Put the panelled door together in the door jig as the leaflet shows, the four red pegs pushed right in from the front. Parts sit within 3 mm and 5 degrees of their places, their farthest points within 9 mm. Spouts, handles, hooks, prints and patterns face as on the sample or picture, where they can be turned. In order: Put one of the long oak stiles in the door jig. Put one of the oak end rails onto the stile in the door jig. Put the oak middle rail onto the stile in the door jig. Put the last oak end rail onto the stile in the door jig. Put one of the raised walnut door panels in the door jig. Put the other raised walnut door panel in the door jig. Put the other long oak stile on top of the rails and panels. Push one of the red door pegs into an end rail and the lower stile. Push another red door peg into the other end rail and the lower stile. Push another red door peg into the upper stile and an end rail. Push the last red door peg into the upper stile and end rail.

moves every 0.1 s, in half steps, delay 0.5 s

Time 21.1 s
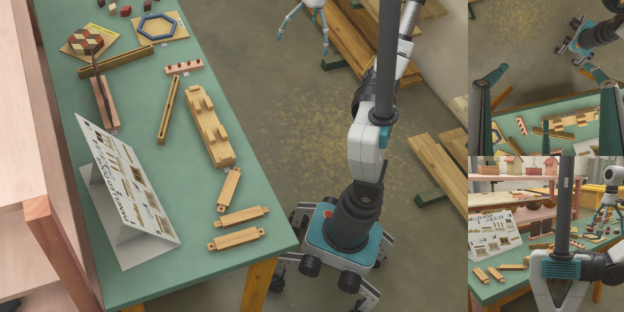C554 R574774575500600500461500408175t500404700i583548700m417548700e662713591

R500498497
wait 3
Re502494506
hold
R502500496e502486506
Re501484507
Re501480507
Re501478507
Re501478507
Re502476506
Re501472507
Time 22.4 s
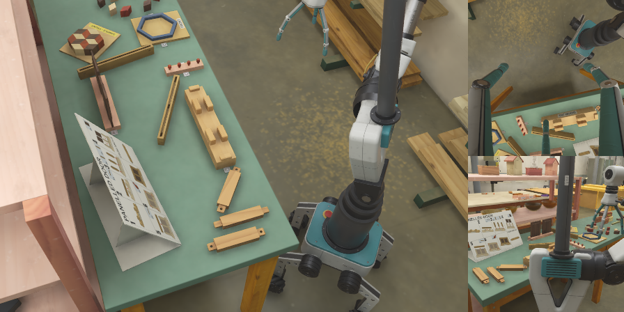C554 R574774575500600500461500408175t500404700i583548700m417548700e662711591

Re501468507
Re501466507
Re501466507
Re498464507
Re498460507
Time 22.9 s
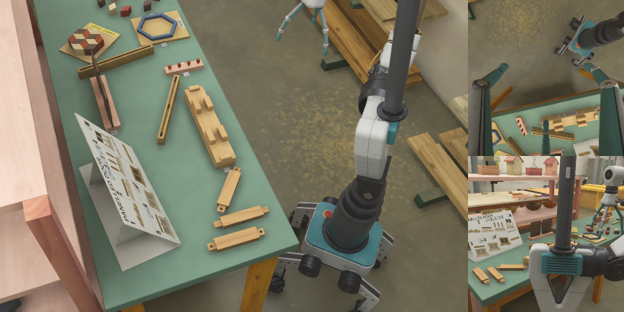C554 R574774575500600500461500408175t500404700i583548700m417548700e662706592

Re496458508
Re496458508
Re495458509
Re495458509
Re493458511
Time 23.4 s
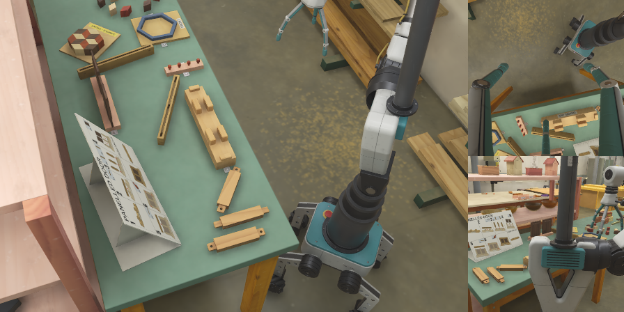C554 R574774575500600500461500408175t500404700i583548700m417548700e662697592

Re492458509
Re492458509
Re490458510
Re490458510
Re489458511
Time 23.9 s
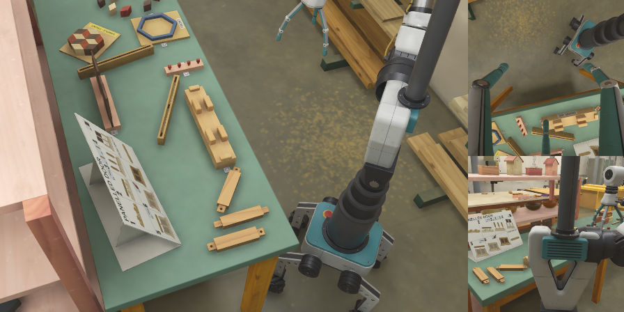C554 R574774575500600500461500408175t500404700i583548700m417548700e661687593

Re487458510
Re486460511
Re486460511
Re484460512
Re483460511
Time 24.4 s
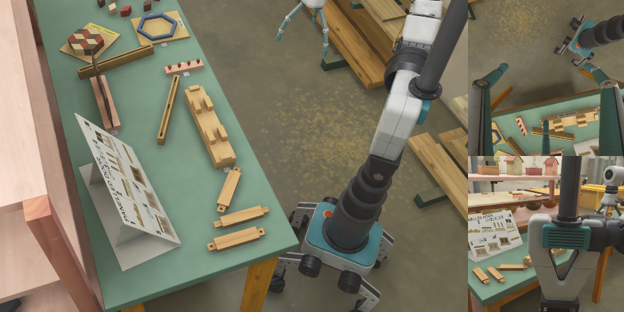C554 R574774575500600500461500408175t500404700i583548700m417548700e658677594

Re483462511
Re483464511
Re481466512
Re481464512
Re480464513
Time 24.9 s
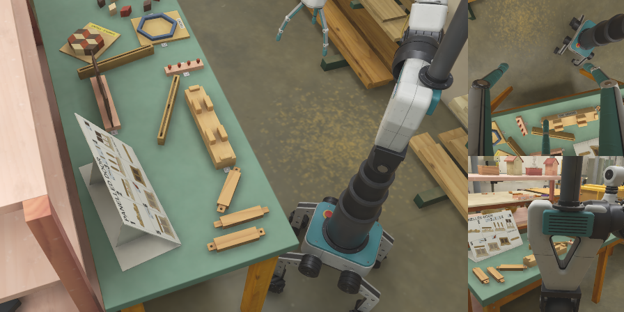C554 R574774575500600500461500408175t500404700i583548700m417548700e654667595

Re479464512
Re479466512
Re479468512
Re479468512
R502496496e476468511
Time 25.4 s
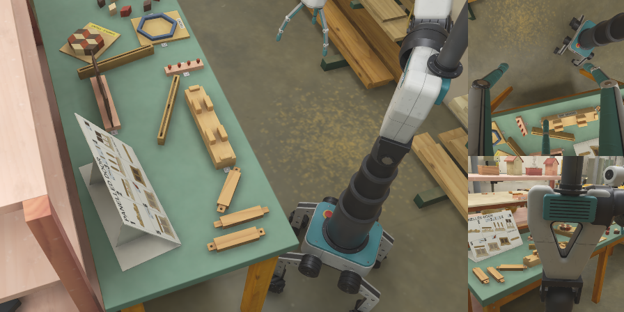C554 R574774575500600500461500408175t500404700i583548700m417548700e649658596

Re476468511
Re474468513
Re476472511
Re479478509
Re483482508
